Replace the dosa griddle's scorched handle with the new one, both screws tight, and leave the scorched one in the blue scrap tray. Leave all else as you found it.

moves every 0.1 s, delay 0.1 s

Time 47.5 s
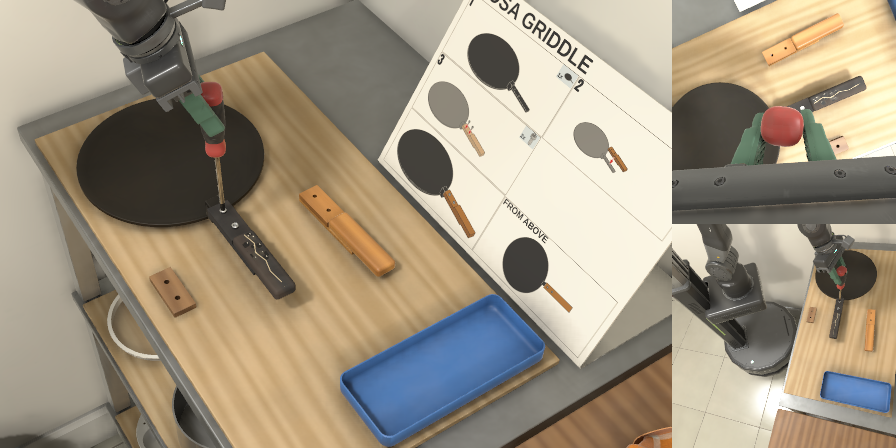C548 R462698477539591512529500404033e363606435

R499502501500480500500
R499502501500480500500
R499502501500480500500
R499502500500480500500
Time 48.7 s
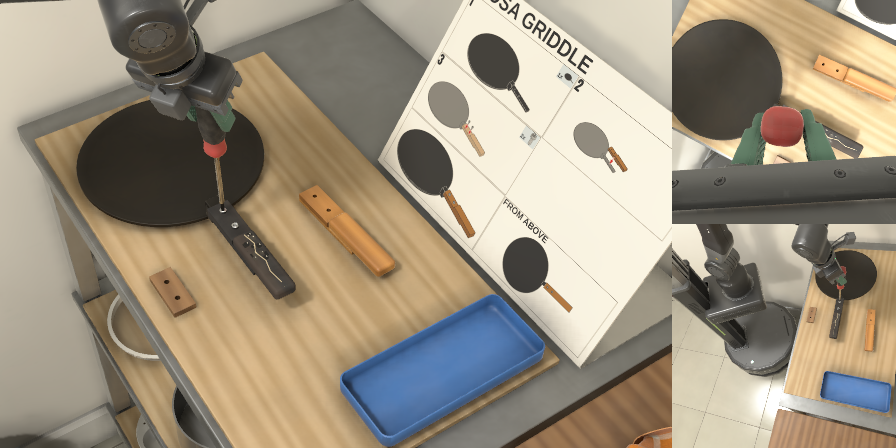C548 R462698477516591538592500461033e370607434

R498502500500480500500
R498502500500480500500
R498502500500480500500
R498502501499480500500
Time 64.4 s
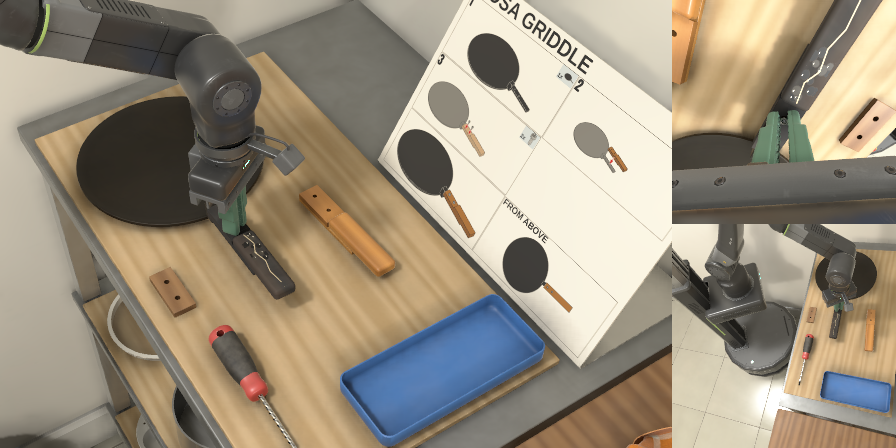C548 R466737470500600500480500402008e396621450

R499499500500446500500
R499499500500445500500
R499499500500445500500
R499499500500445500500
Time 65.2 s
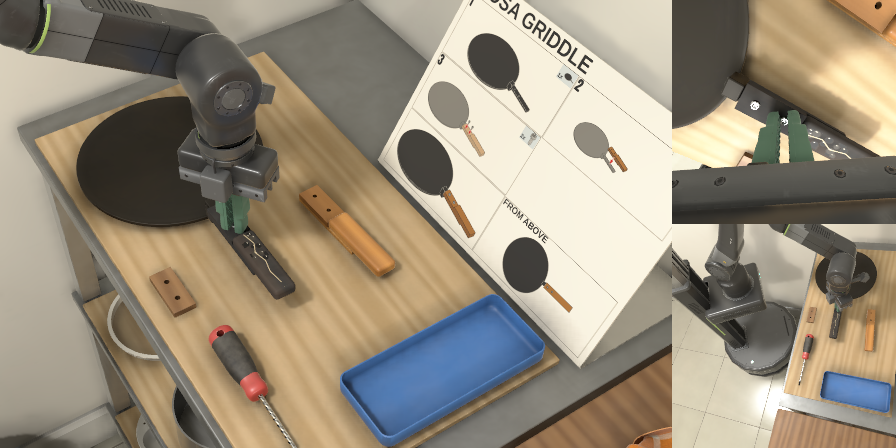C548 R466737470499600500597500474008e396621450

R499500500500445499500
R499500500500445499500
R499500500500445500500
R499500500500448500500
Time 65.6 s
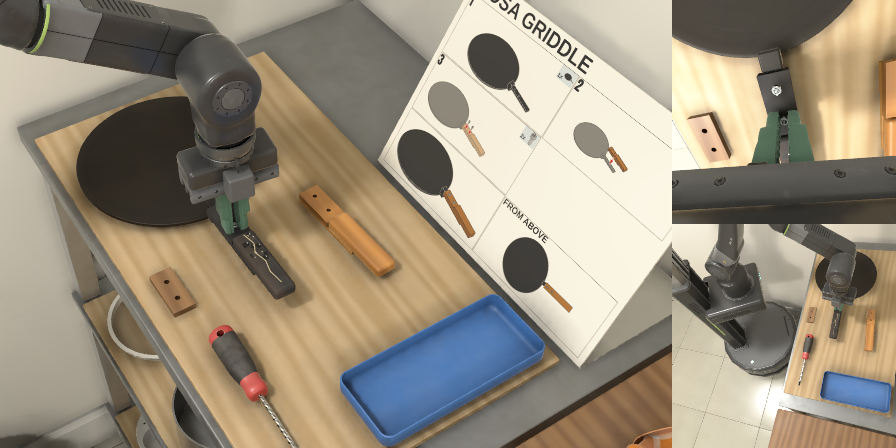C548 R466737470500600500585500552008e396621450

R499500500500460500500
R499500500501474500510
R499500500501487500506
hold
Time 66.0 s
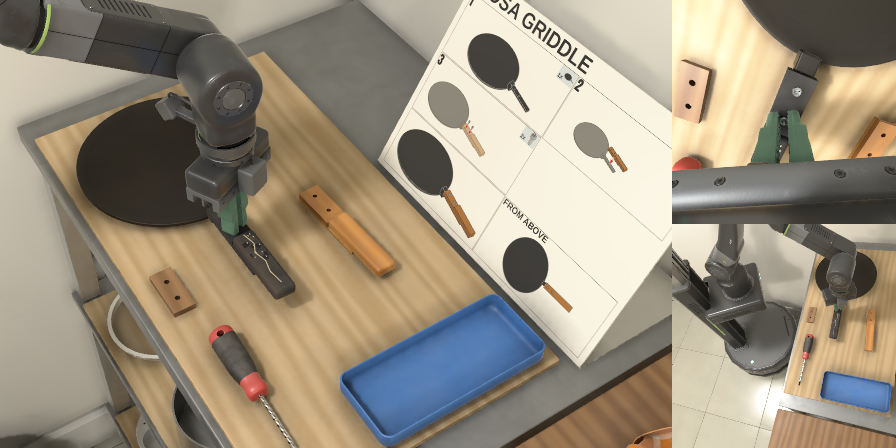C548 R466737470499600500548500588008e396621450

R499500500500499499500
hold
hold
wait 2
R499495500
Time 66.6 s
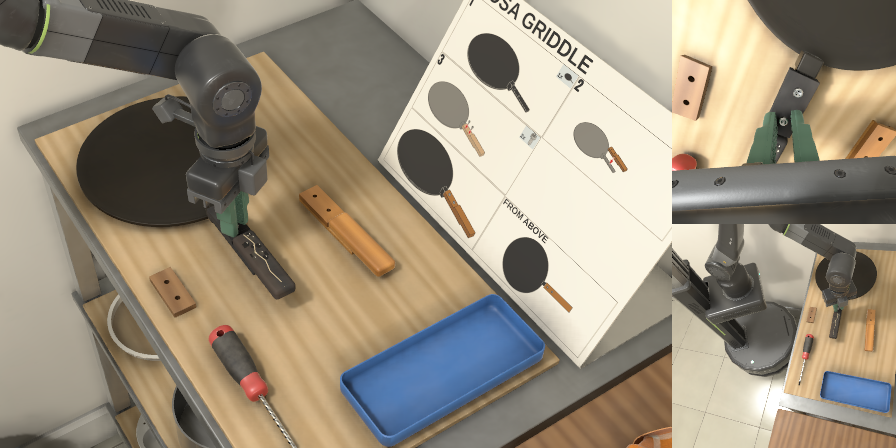C548 R466737470500600500546500589014e396621450

R499491500500504500500
R498492500500523500500
R498497499500543500500
R499500499500553500500
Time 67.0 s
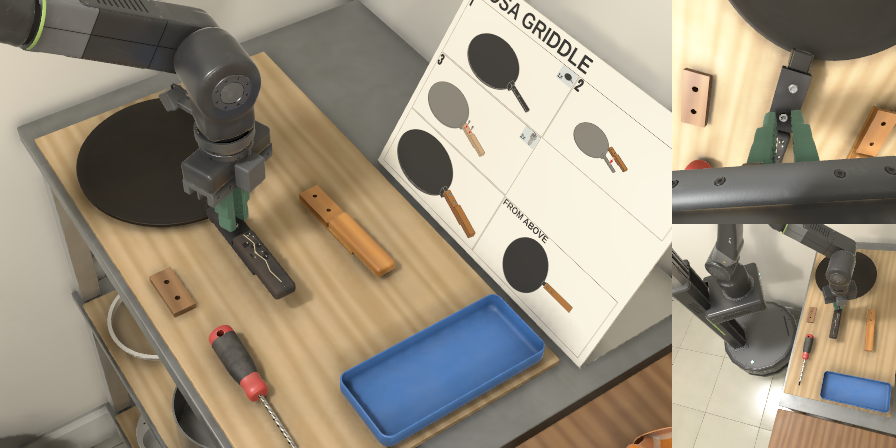C548 R466735470500600500572500570014e395620450

R499499500500555500500
R499499500500555500500
R499499500500555500500
R499499499500555500500
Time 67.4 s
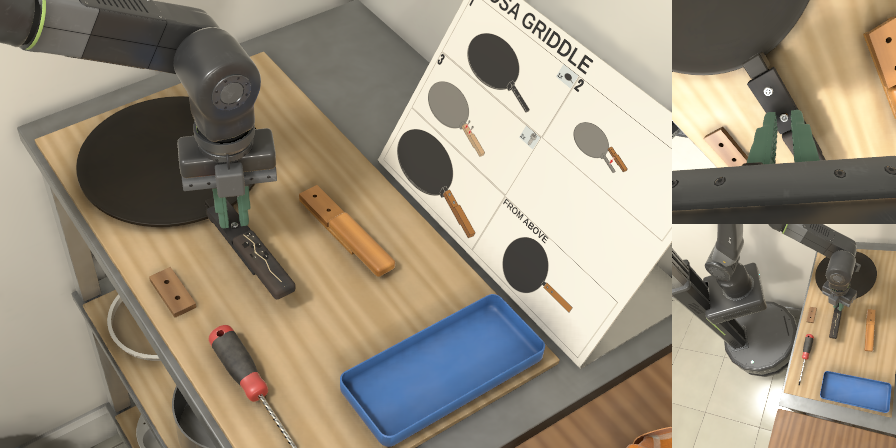C548 R466735470500600500600500506014e395620450

R499499500500555500500
R498499500500555500500
R499499500500555500500
R499499499500554500500
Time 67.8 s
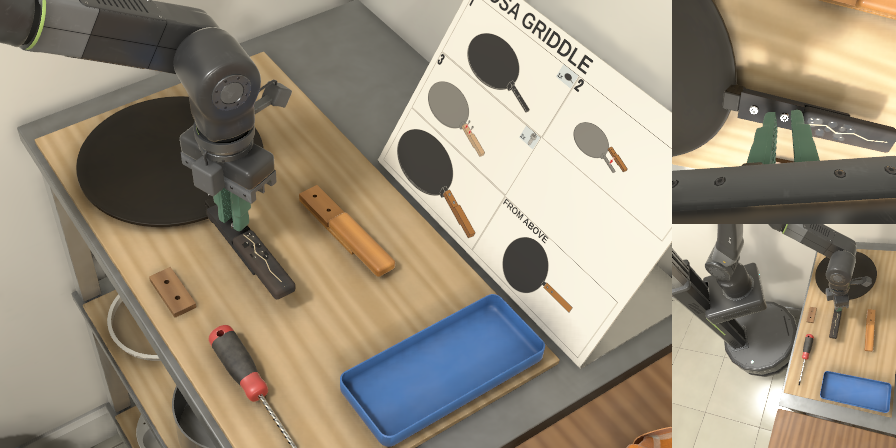C548 R466735470500600500573500432014e395620450

R499500499500555500500
R498500500500555500500
R498499500500555500500
R499499500500555500500
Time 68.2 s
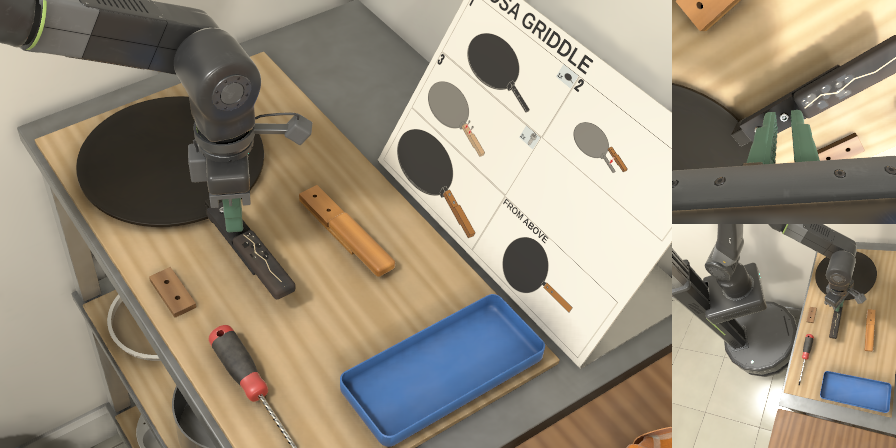C548 R466735470500600500502500400014e395620450

R499499500500555500500
R499499500500555500500
R499499500500555500500
R499499499500555500500
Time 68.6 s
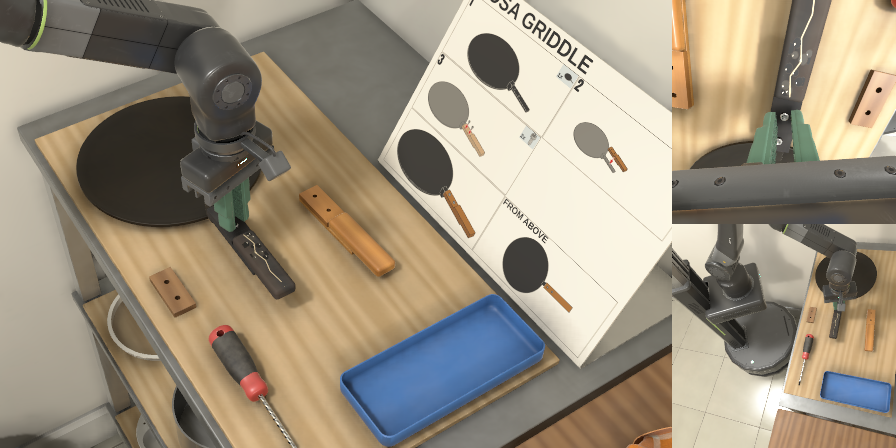C548 R466735471500600500429499430014e395620450

R498500499500552500500
R498502500500540500500
R499504500500526499500
R499505500500513499500
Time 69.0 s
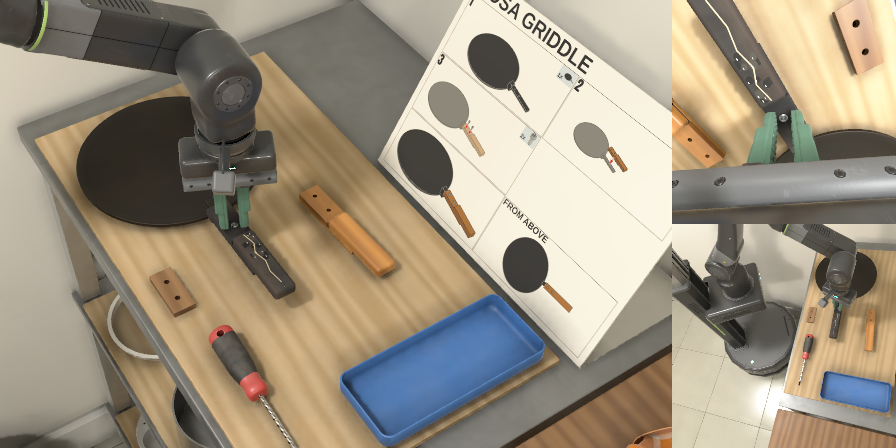C548 R466736470499600500401499489014e395620450

hold
R499501500
hold
R499499499500500500486
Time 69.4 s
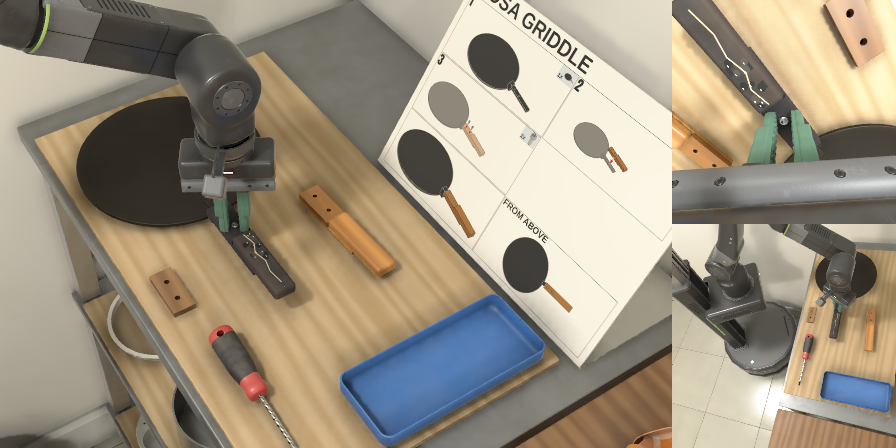C548 R466737471500600500400500496014e396621450

hold
hold
hold
hold
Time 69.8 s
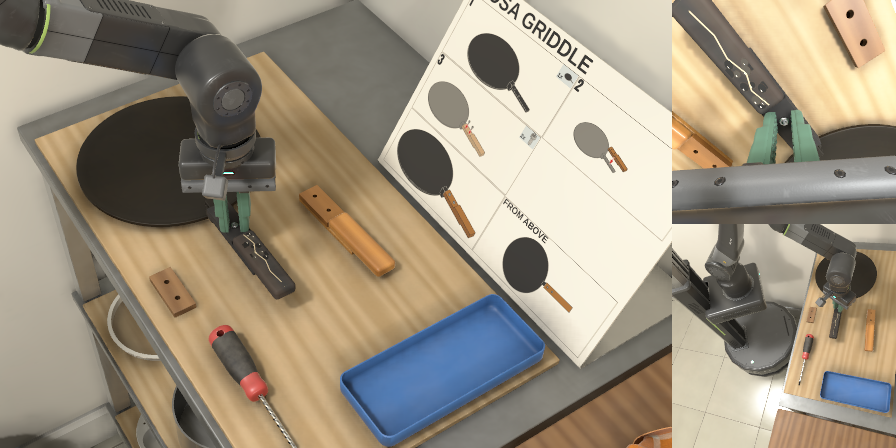C548 R466737470500600500400500496010e396621450

hold
R499499500500488500500
R499499500500466500500
R499499500501451500500
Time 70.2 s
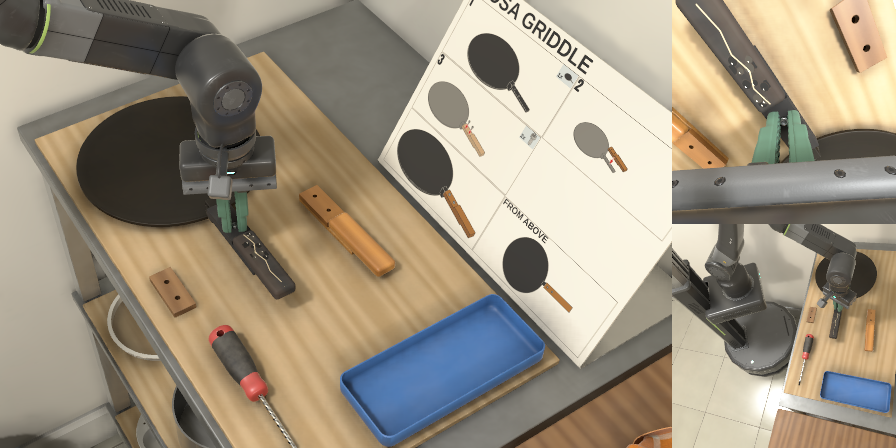C548 R466737470500600500403500474008e396621450

R499499500501446500500
R499499500500445500500
R499499500500445499500
R499499500500445499500
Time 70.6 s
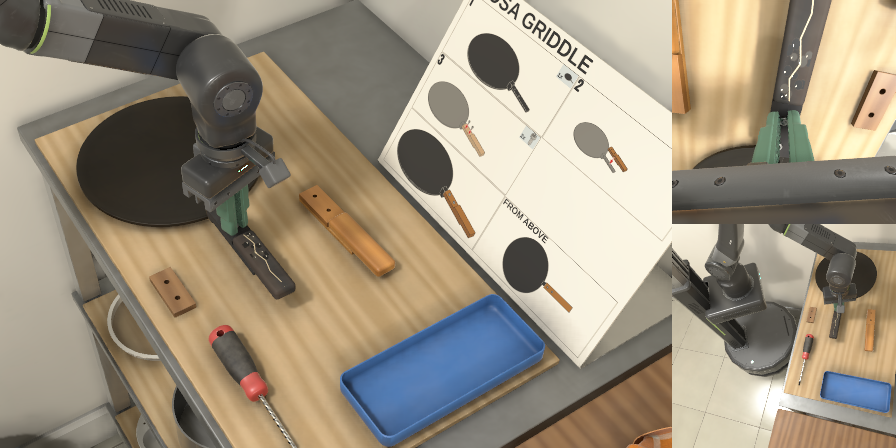C548 R466737470499600500443500418008e396621450

R499499500500445500500
R499499500500445500500
R499499500500445500500
R499499500500445500500
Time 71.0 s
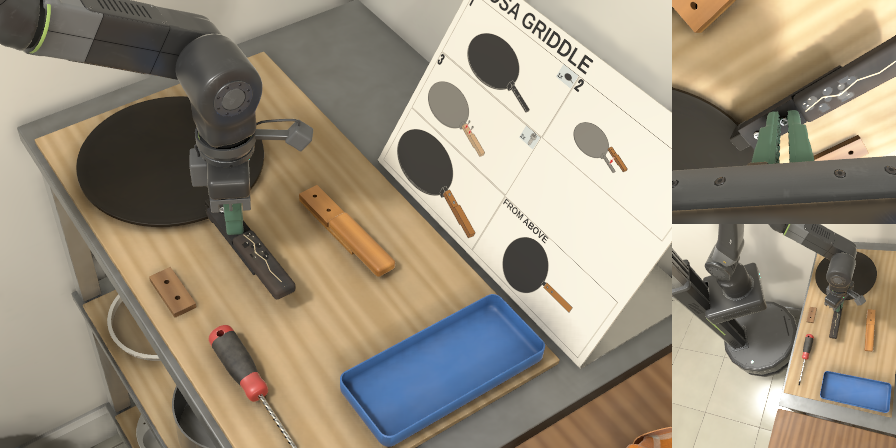C548 R466737470500600500520500402008e396621450

R498499500501445500500
R498499500501445500500
R499499500500445499500
R499500500500445499500
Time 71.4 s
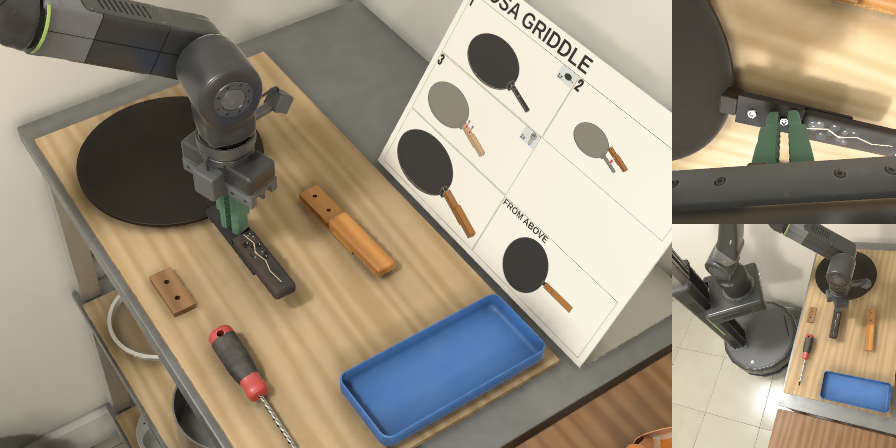C548 R466737470500600500590500456008e396621450

R499500500500445500500
R499500500500446500500
R499500500500446500500
R499500500501445500500
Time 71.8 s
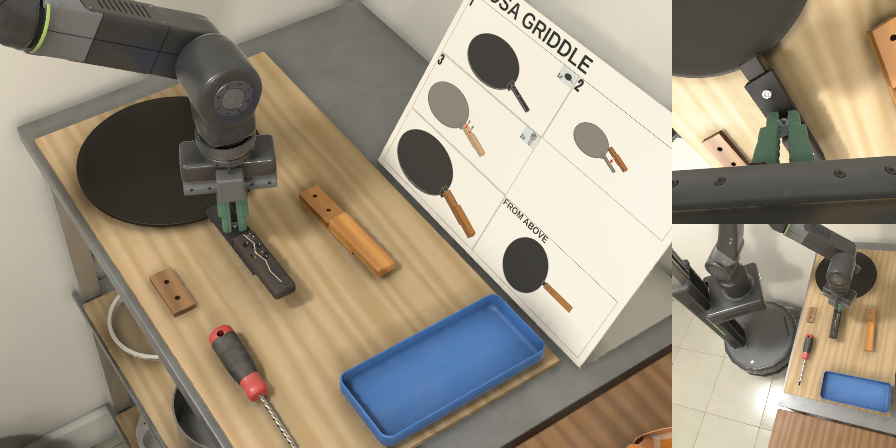C548 R466737470500600500597500524008e396621450

R499500500501445500500
R499500500500453499500
R499500500500466499500
R499500500500481500510
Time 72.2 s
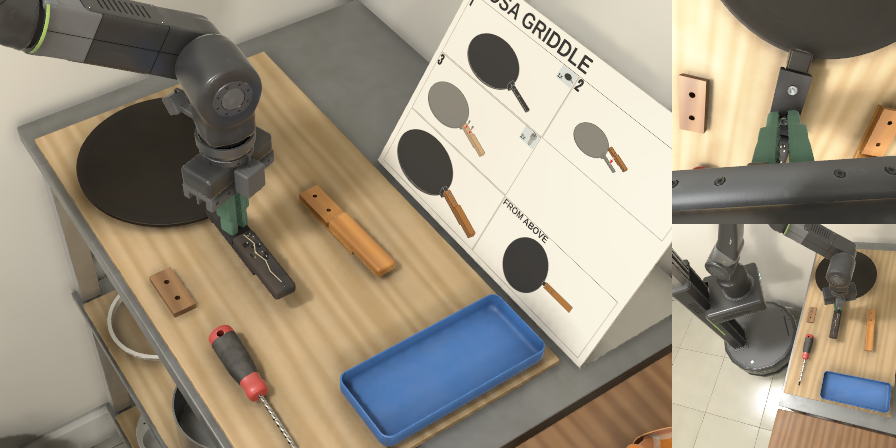C548 R466737470500600500553500585008e396621450

R499500500500492500506
hold
hold
R499497500
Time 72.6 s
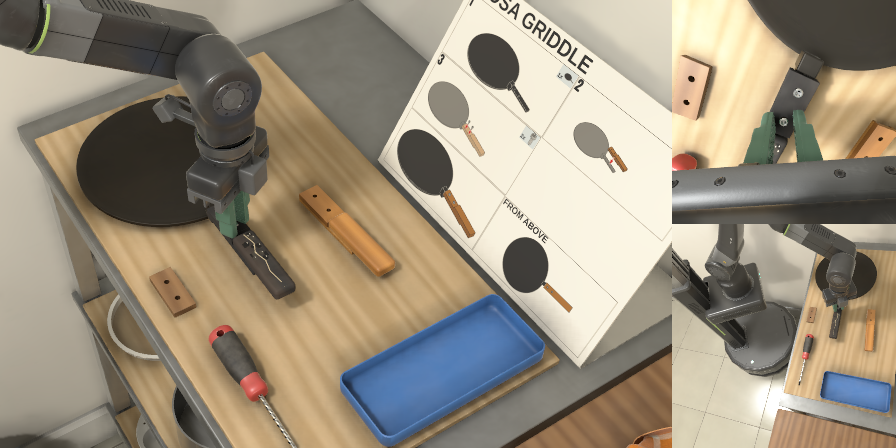C548 R466737470500600500546500589018e396621450

R499493500
R498492499500512500500
R498495499500534500500
R499498500500550500500
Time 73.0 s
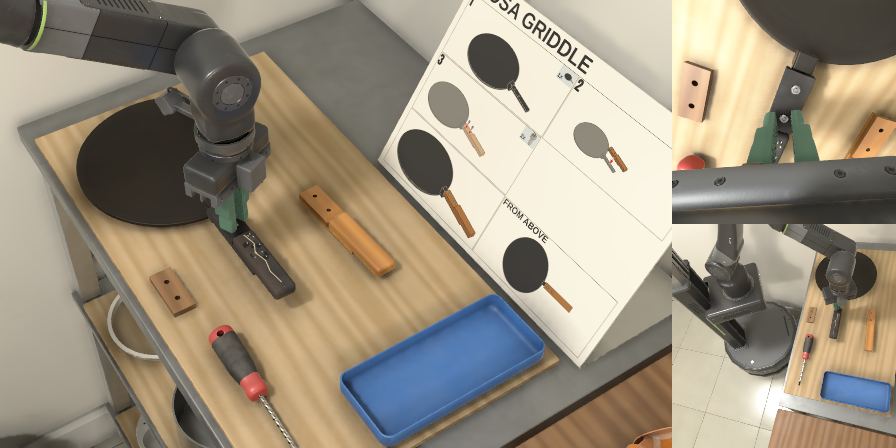C548 R466735470500600500557500582014e395620450

R499499500500554500500
R499499500500555500500
R499499500500555500500
R499499500500555500500
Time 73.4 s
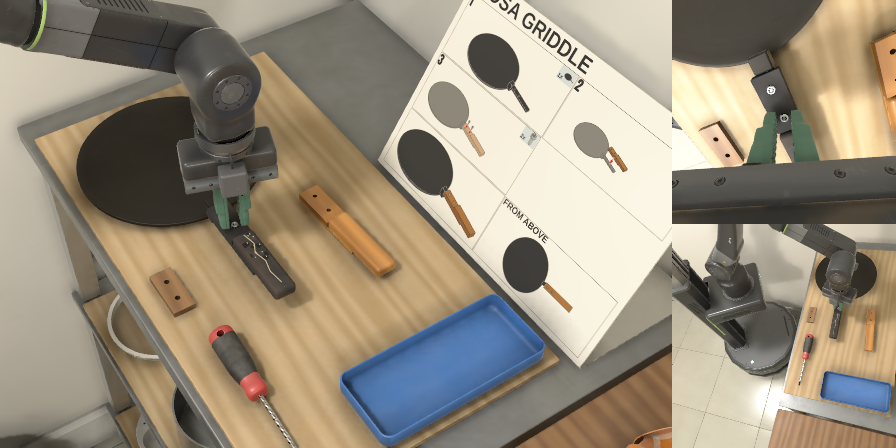C548 R466735470500600500599500516014e395620450

R498499499500555500500
R498499499500555500500
R499499500500555500500
R499499500500555500500
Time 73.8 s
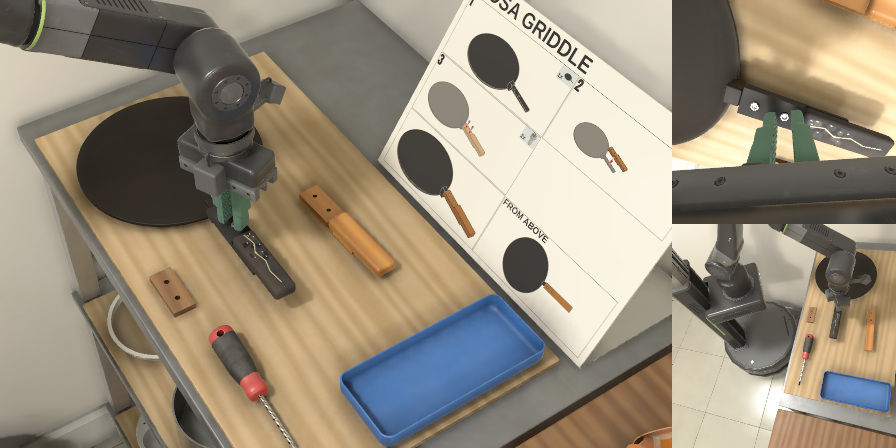C548 R466735470500600500580500440014e395620450

R499500500500554500500
R499499500500554500500
R499499500500555500500
R499499499500555500500
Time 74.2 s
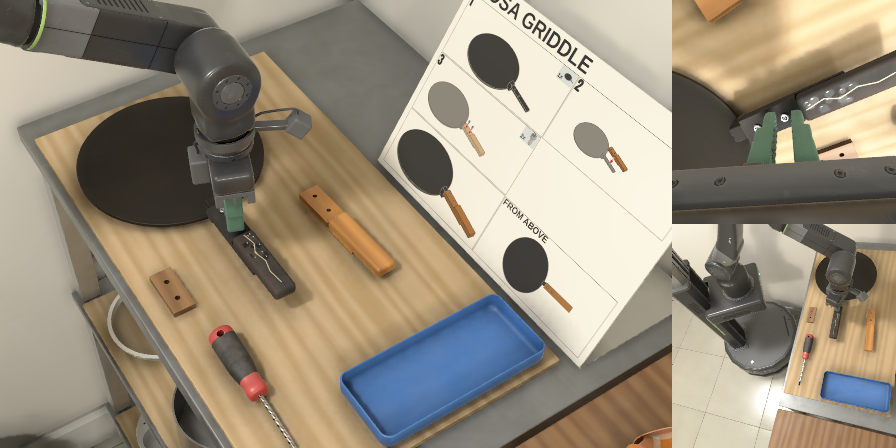C548 R466735471500600500512500401014e395620450

R498499499500555500500
R498499500500555500500
R499499500500555500500
R499499500500555500500
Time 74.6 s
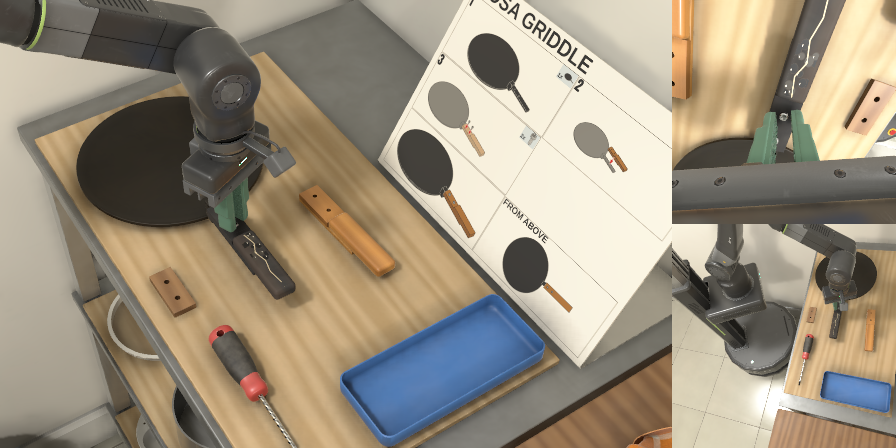C548 R466735470500600500429500430014e395620450

R499500500500555500500
R499501500500547500500
R499504499500533500500
R499505499500519500500
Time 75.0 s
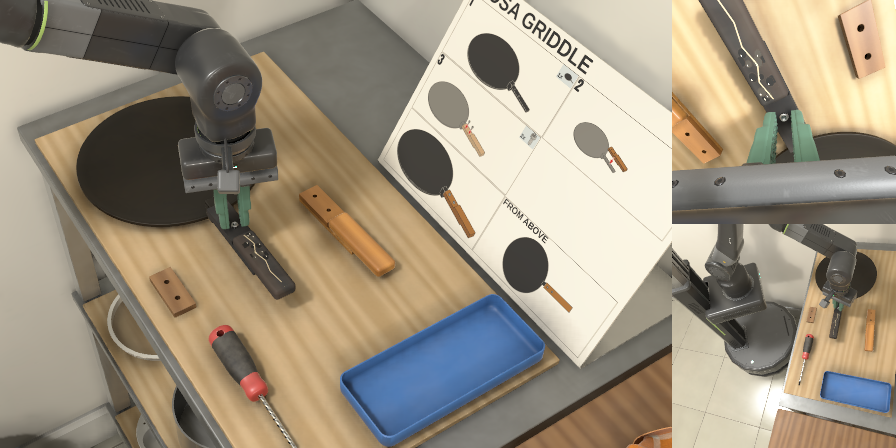C548 R466735471499600500401499485014e395620450

R498504500500508499500
hold
hold
hold
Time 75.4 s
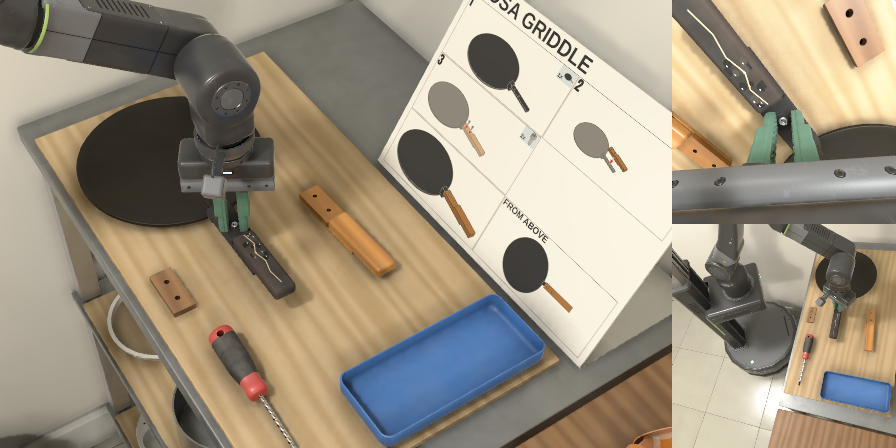C548 R466737470500600500400500496014e396621450

R499499499500500500486
hold
hold
hold
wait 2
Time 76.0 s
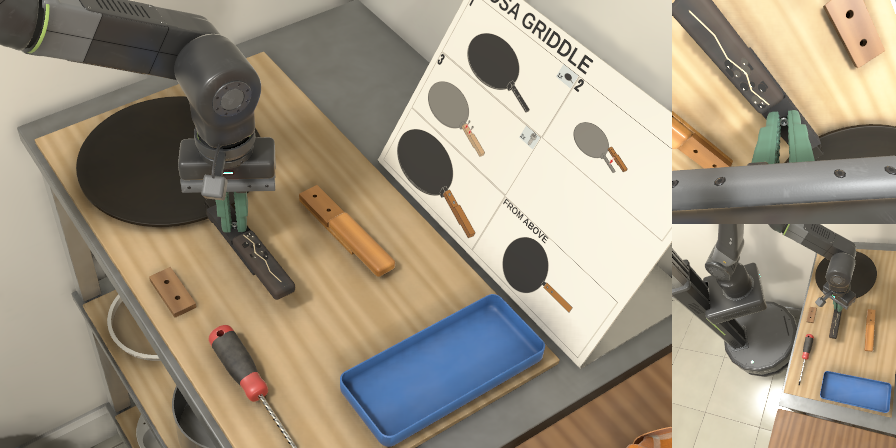C548 R466737470500600500400500496008e396621450

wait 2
R499499500500477500500
R499499500500455500500
R499499500500446500500
R499500500500445500500
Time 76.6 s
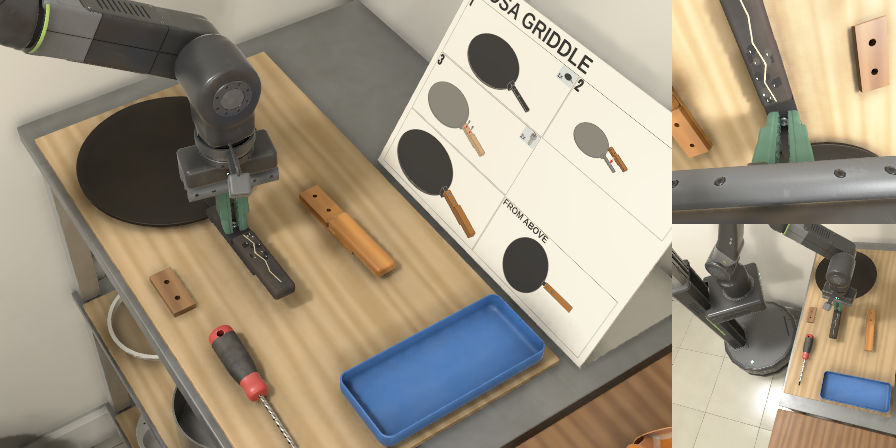C548 R466737470500600500410500456008e396621450

R499500500500445500500
R499500500500445500500
R499500500500445500500
R499500500500445500500
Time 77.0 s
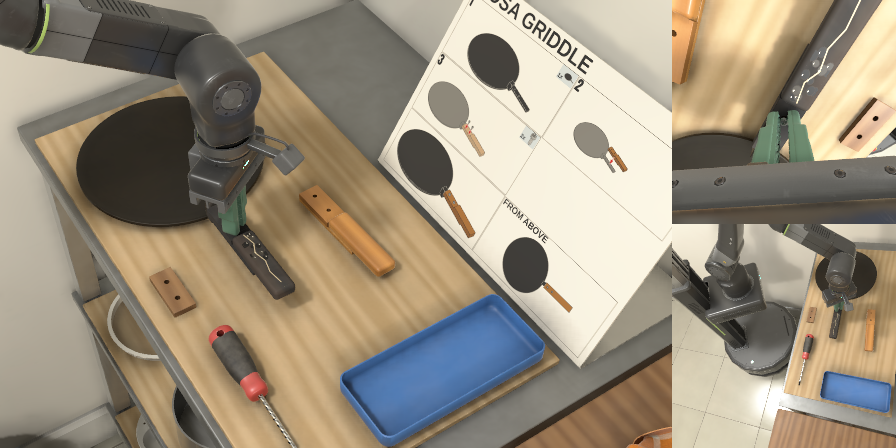C548 R466737470500600500470500405008e396621450

R499500500500446500500
R499500500500446500500
R499500500500445500500
R499500500500445500500
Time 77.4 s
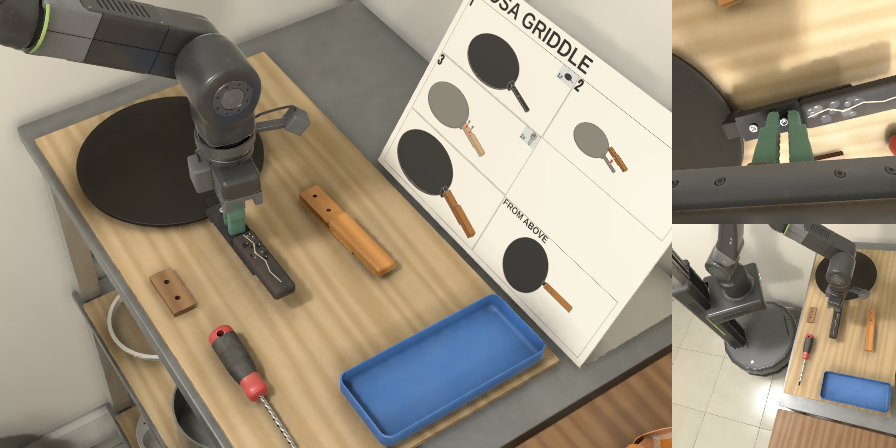C548 R466737470500600500548500412008e396621450

R499500500500445500500
R499500500500445500500
R499500500501445500500
R499500500501445500500
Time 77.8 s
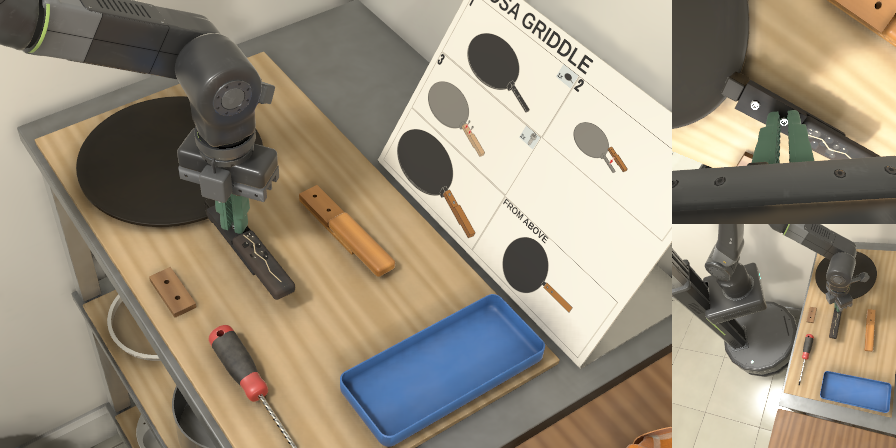C548 R466737470500600500597500474008e396621450

R499500500500445500500
R499500500500445499500
R499500500500445499500
R499500500500448500500
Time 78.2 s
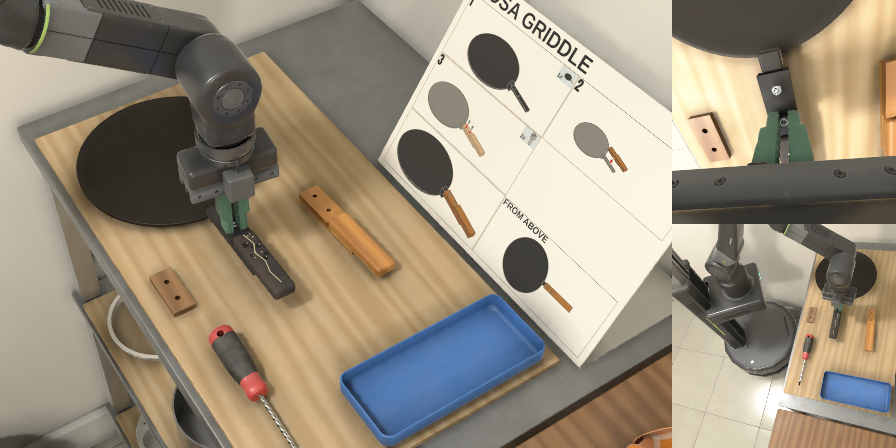C548 R466737470500600500585500552008e396621450

R499500500500460500500
R499500500500474500510
R499500500500487500506
hold
